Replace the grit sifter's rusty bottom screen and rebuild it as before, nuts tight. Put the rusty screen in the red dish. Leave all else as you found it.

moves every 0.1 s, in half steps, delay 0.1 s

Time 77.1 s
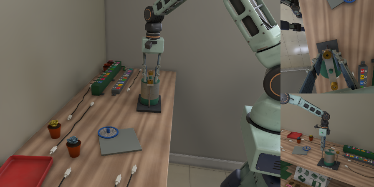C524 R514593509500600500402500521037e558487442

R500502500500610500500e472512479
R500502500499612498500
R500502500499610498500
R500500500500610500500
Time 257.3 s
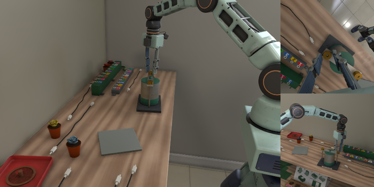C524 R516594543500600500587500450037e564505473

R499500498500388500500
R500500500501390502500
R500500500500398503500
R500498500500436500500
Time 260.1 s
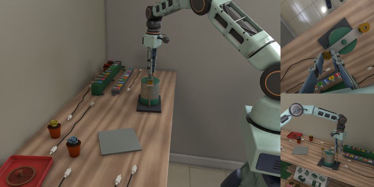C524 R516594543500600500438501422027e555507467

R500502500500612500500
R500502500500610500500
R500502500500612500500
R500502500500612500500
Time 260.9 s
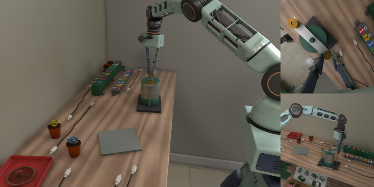C524 R516594543500600500428500570027e547511462

R500502500500614497500
R501502502499614498500
R501502502500610500500
R501502502500612500500
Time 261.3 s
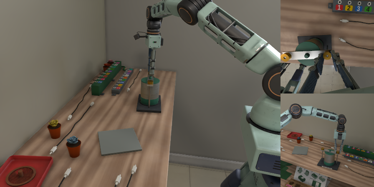C524 R516594543500600500503500600027e544513461

R501502502499614498500
R500502500499614498500e482522494
R500502500499606498500
R500502500500568500500
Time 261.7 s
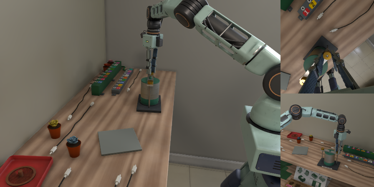C524 R516594543500600500576500565027e541517460

hold
hold
hold
R501500502499502498519
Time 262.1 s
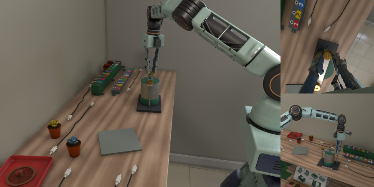C524 R516594543500600500587500549027e541517459

hold
hold
hold
hold
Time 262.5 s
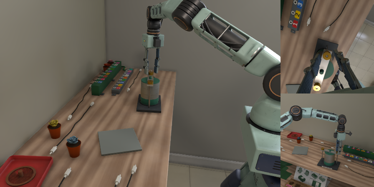C524 R516594543500600500588500548046e541518460

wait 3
R498482488501486502500
R498464476501472502500
R497464456500466500500
R497480440499466498500
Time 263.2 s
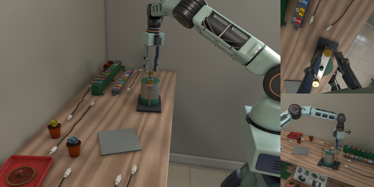C524 R516589540499600500581500559046e541512454

R495492429502464499500
R494496421502464499500
R496498417499464498500
R497500422499464498500
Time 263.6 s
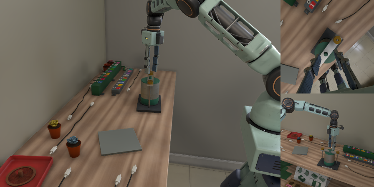C524 R514588524500600501562499579046e541501439

R497500427499468498500e509466443
R496498436499472498500e509474451
R498498463499484498500e507484474
Re502496493
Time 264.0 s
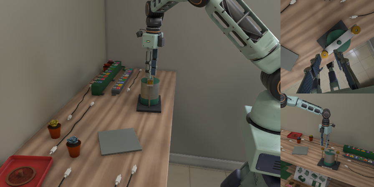C524 R514587509500600501542499591046e544495429

R500502500498500501500
hold
hold
R501512502
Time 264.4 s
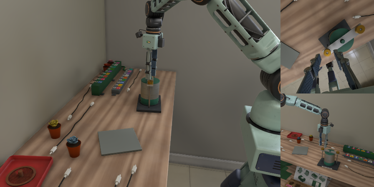C524 R514588509500600500542500591046e544495429

R500526500
R500530500
R498526501500492500491
R500518500500456500500
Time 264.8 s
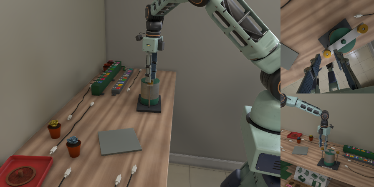C524 R514593509500600500541500591046e542497430

R499506498500416500500
R500498500500396500500
R500498500500394500500
R500500500501396502500
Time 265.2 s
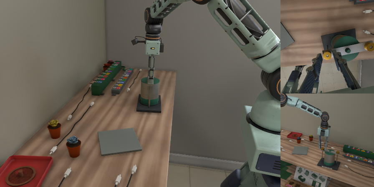C524 R514594509501600500481500598037e547493434

R500500500498396501500
R500500500498394501500
R500500500500394500500e520488515
R500498497500394500500
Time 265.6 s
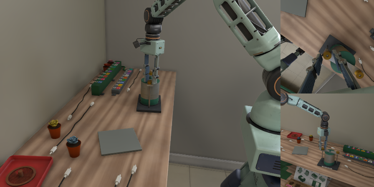C524 R514594509500600500417500555037e552490438

R499498498498394501500
R501500502498394501500
R501500502500394503500
R500500500500394503500
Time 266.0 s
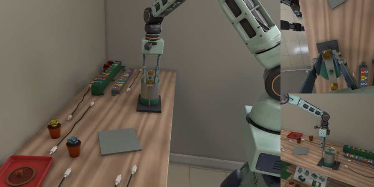C524 R514594509500600500402500479037e557488442

R500500500500396500500
R500500500500394500500
R499500498500394500500
R500500500500394500500
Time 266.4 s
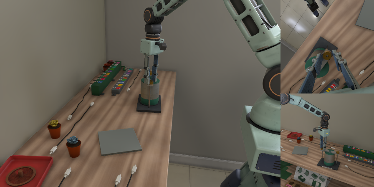C524 R514594509500600500447500415037e562486446

R500500500498394501500
R500500500498396501500e513498513
R500500500500396500500
R499500498501396502500
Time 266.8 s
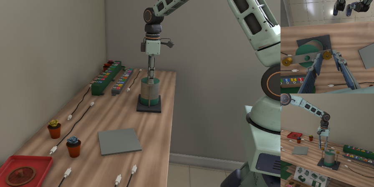C524 R514594509500600500523500403037e565486449

R500500500500394503500
R501500502498394501500
R500500500500394500500
R500500500500394500500
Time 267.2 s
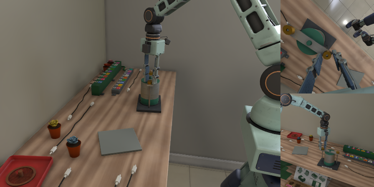C524 R514594509500600500586500449037e569486453

R500500500500396500500
R500500500498394501500
R500500500498402501500
R500500500501440502500
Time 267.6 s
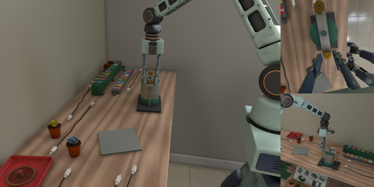C524 R513594509500600500597500525037e573486457

R500500500501478502500
hold
R500500500500500500481
R500500500
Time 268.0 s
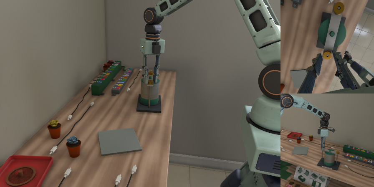C524 R514594509500600500591500542037e574486457

hold
hold
hold
hold
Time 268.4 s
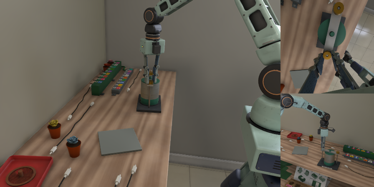C524 R514594509500600500591500542027e574486457

hold
hold
R500500500500548500500
R500500500500594500500
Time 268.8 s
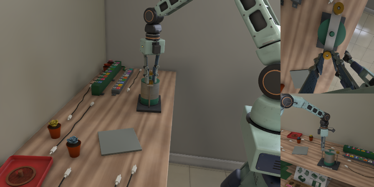C524 R514594509500600500596500528026e573486456

R500500500499608498500
R500500500499610498500
R500500500502612499500
R500500500502612499500
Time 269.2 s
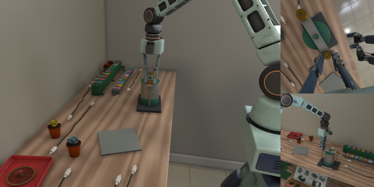C524 R514594509500600500586500449026e569485453

R500500500500610497500
R502500499499612498500
R502500499499612498500
R502500499499612498500e475504476
